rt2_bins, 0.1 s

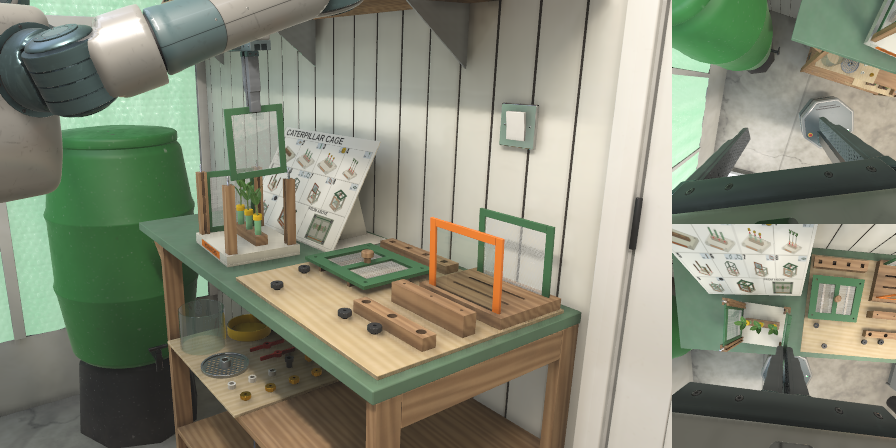R 566 -167 359, 4 -2 -100, -48 -88 0, 5. L 397 420 338, 0 0 -100, 0 -100 0, 128. Base. Camera -484 -1012 456, 83 50 -26, 52 -86 0

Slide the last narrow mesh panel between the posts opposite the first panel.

0 128 128 126 128 128 128 255 128 128 128 128 128 128 0 128 128 128
